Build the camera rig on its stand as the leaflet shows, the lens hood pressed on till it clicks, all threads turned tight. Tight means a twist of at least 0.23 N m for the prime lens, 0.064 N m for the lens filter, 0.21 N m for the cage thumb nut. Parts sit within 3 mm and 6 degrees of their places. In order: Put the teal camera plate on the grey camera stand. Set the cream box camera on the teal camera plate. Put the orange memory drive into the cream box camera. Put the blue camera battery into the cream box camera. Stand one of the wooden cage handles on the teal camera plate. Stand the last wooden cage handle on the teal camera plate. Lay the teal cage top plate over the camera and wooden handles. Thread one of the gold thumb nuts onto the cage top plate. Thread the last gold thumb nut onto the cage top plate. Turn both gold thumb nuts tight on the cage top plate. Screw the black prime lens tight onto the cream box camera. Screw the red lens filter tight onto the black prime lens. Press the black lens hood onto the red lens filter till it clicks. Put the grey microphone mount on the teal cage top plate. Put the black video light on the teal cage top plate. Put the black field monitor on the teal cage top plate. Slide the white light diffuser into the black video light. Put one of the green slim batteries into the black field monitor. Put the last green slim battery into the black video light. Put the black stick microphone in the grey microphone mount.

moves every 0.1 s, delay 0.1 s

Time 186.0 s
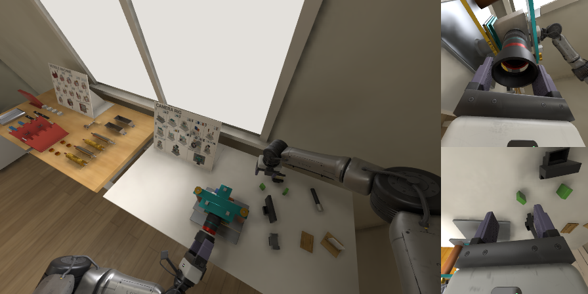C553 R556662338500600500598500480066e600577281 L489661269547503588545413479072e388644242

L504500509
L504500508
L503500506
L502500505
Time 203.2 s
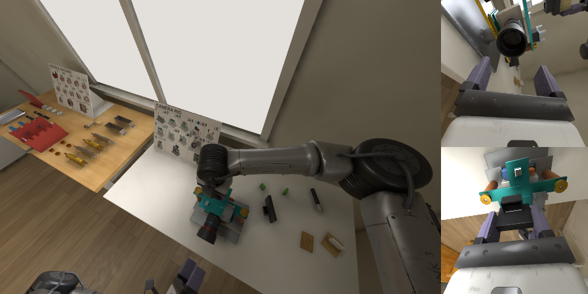C553 R494623299501600500591499458057e573565291 L482660251548504588545413479082e383642233

R488518494
R496519497
R500511500
hold
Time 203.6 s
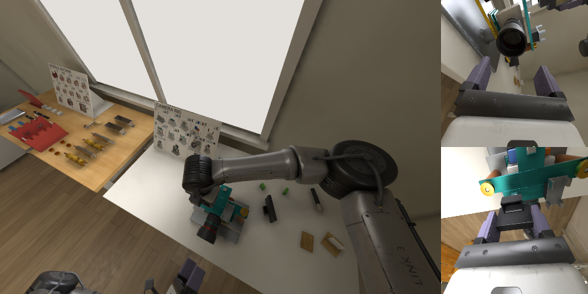C553 R489629296500600500590500457057e570568291 L482659251548504588545413479082e383643233

hold
R500500500
hold
R500503500
R501506500
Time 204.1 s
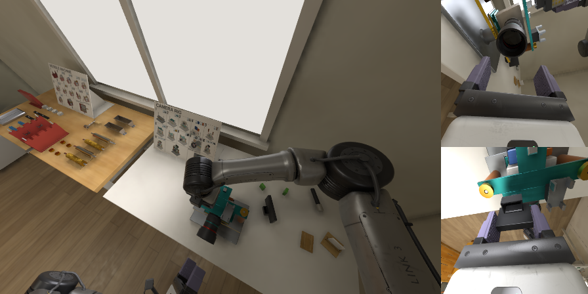C553 R489630297500600500591500458057e570569291 L482659251548504588545413479082e383643233

R501508500
R500509500
R500510500
R500511500
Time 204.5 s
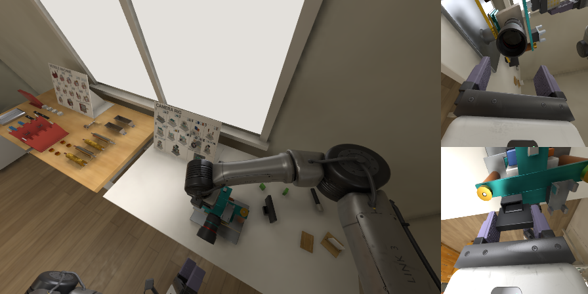C553 R490633297500600500591500458057e570571291 L482659251548504588545413479082e383643233

R500507500
hold
hold
R500502500500500500510
R500502500500500500509
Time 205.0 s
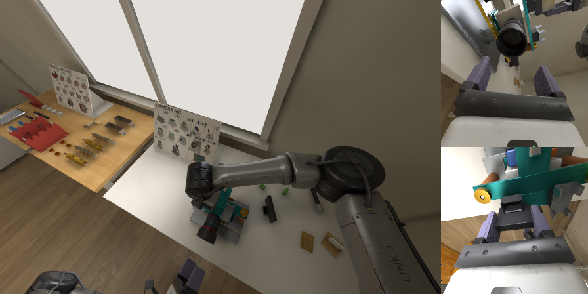C553 R490636296500600500591500458057e569573291 L482659251548504588545413479082e383643233

hold
hold
hold
hold
R500493500
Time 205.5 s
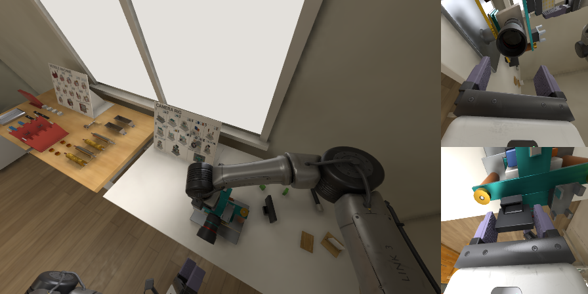C553 R490636296500600500591500458066e569573291 L482659251548504588545413479082e383643233

R500481500
R502472500e505479499
R506470500500499500500 Le500500500
R515475501500498500500
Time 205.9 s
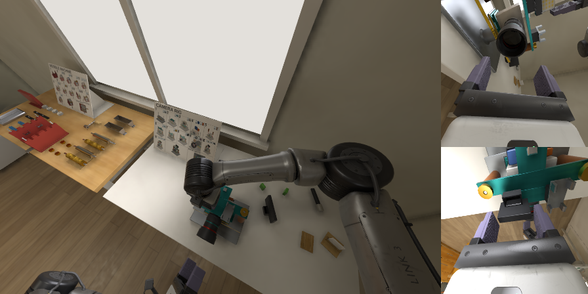C553 R490628296500600500591500458066e570567291 L482658251548504588545413479082e383643233

R527485502500497500500
R540498502499494500468
R550507503499492500500
R556515503500490500500
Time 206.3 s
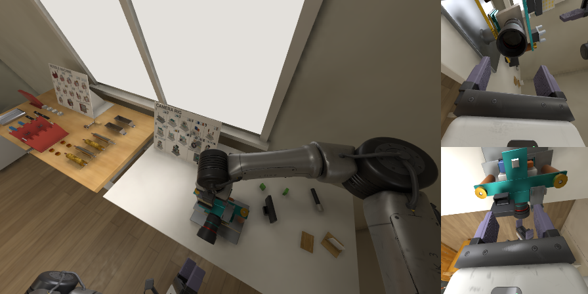C553 R501622297500600500593500463066e582563288 L482659251548504588545413479082e383643233

R556520503500489500500
R556523503500490499500
R555524503500490499500
R554525503500490500500
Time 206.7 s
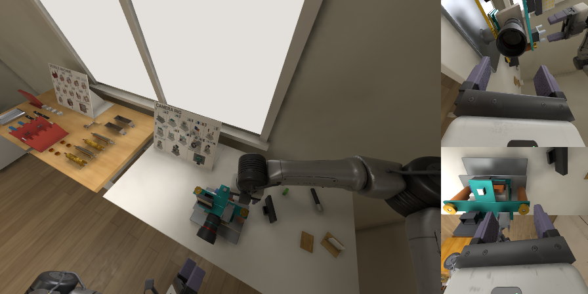C553 R526630299500600500597500477066e603568279 L482659251548504588545413479082e383643233

R553528503500490500500
R549533503500490500500e530512474
R544539503500490500500
R536544502500491499500
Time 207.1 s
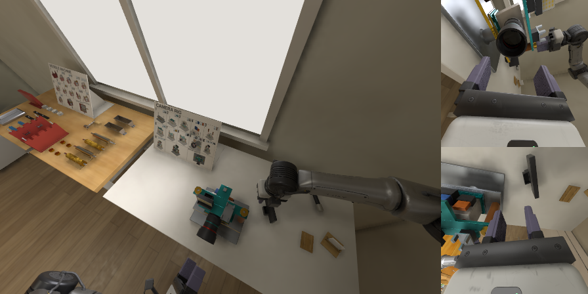C553 R549643300499600500600501493034e620574267 L482659251548504588545413479082e383643233

R526549501500492499500
R515545501501495500500
R506534501501498500500e497516500
R502521500e497507502
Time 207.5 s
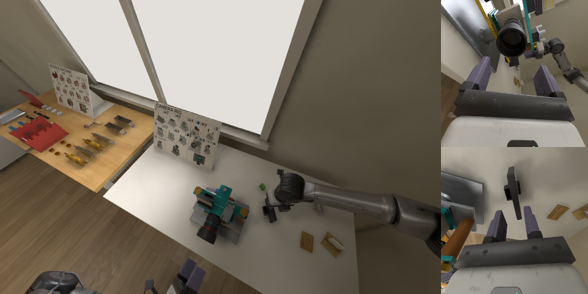C553 R561663301500600500600500505034e624583262 L482659251548504588545413479082e383643233

R500508500e497504502
hold
hold
hold
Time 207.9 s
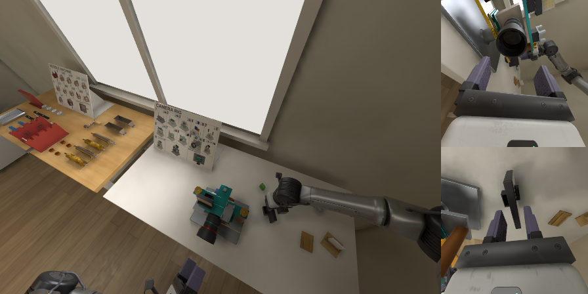C553 R561669301500600500600500505034e623585262 L482659251548504588545413479082e383643233

R500510500
R500521500
R499524499
R500521500
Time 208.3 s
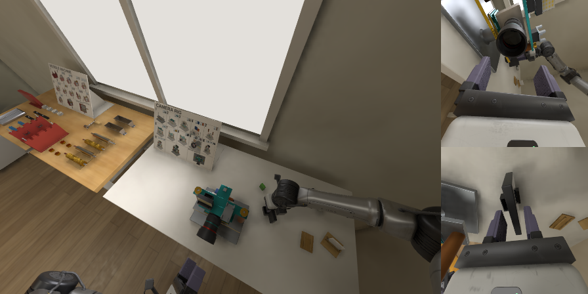C553 R561674301500600500600500505034e622588263 L482659251548504588545413479082e383643233

R500513500
R500504500
hold
R500499500500500500466
hold
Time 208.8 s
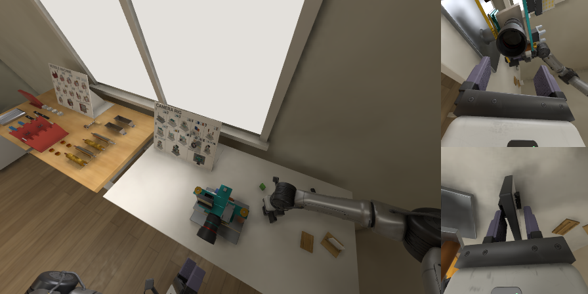C553 R561679301500600500600500505034e621592263 L482659251548504588545413479082e383643233

R500500500
hold
hold
hold
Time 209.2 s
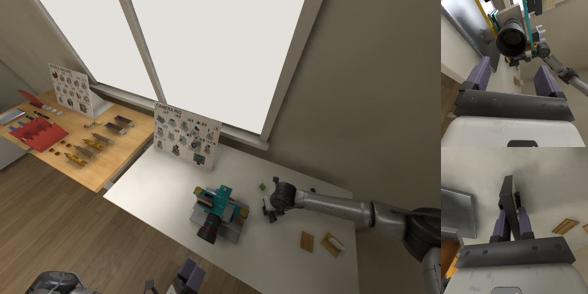C553 R561679301500600500600500505014e621592263 L482659251548504588545413479082e383643233

hold
hold
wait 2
R498487500
R495473501500498500500e503483502
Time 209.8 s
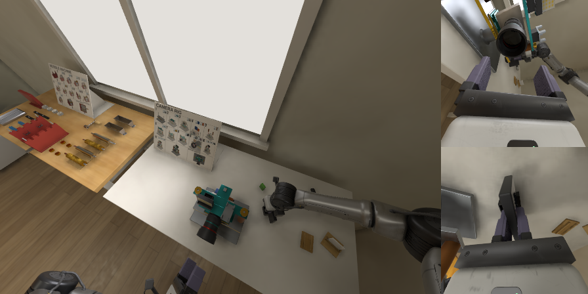C553 R561678300500600500600500505013e621592263 L482659251548504588545413479082e383643233

R487460504500491500500e498477508
R477454505499484500500e491475514
R467453507499478500500e485473519
R463454508500475500500
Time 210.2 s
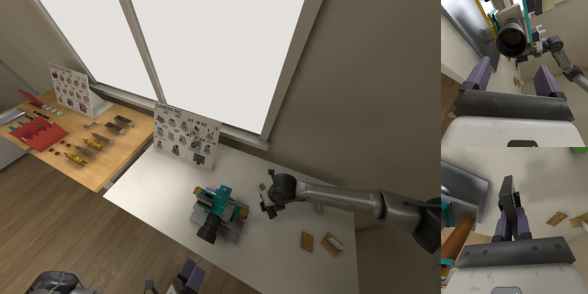C553 R554661302500600500598500522013e620583266 L482659251548504588545413479082e383643233

R461456508500474500500
R460457508500474501500
R460457508500474501500
R460458508500474500500
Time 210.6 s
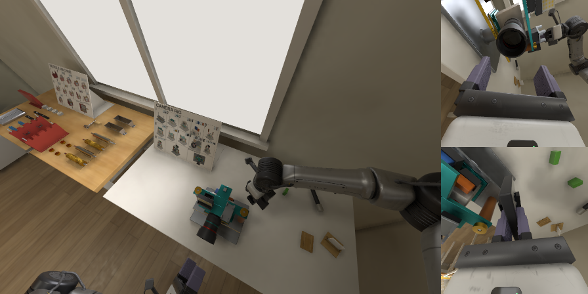C553 R536641305500600500581500558013e610572275 L482659251548504588545413479082e383643233

R459459508500474500500
R458461508500475500500
R462468508500479500500e467481514
R466477507501484501500
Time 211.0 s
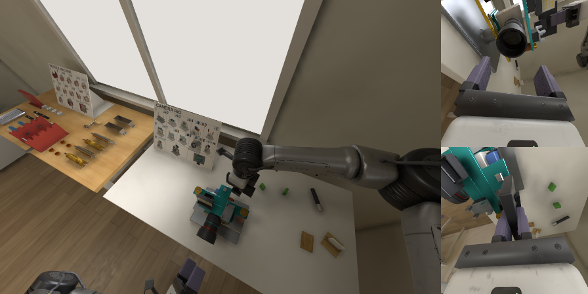C553 R518624309500600500553500585013e596563283 L482659251548504588545413479082e383643233

R474490505501491501500
R482503503500496500500
R491513502
R497517501500499500500
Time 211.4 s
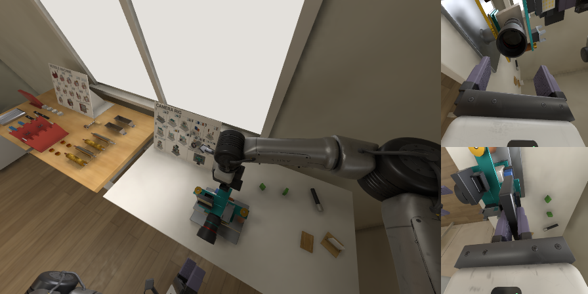C553 R508623311500600500542500591013e585562287 L482659251548504588545413479082e383643233

R500511500
R500504500
hold
hold
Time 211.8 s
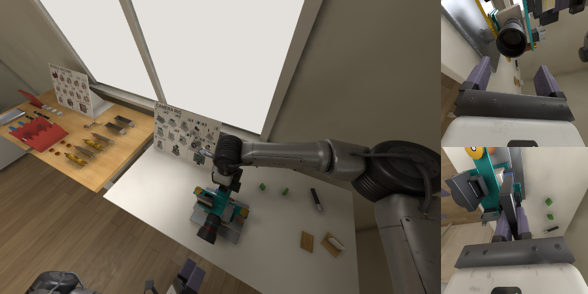C553 R508626311500600500542500591013e585563287 L482659251548504588545413479082e383643233

R500502500
R500506500
R500508500
R500509500
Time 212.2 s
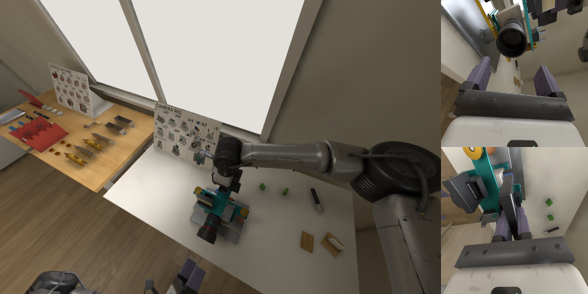C553 R508628311500600500542500591013e585564288 L482659251548504588545413479082e383643233

R500510500
R500511500
R500507500
hold
